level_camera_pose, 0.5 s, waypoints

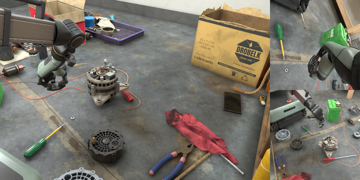R -276 475 741, 10 95 31, -98 16 -15, 11, tips 17 28 107, 17 64 108, 6 44 64, -10 42 57. Camera 616, 2 55 84, 100 -4 0
R431619435510595531402516485011t500500500i500500500m500500500r500500500

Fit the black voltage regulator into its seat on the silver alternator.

R456601448513594530410498544000t501512494i502488494m500501499r500501499
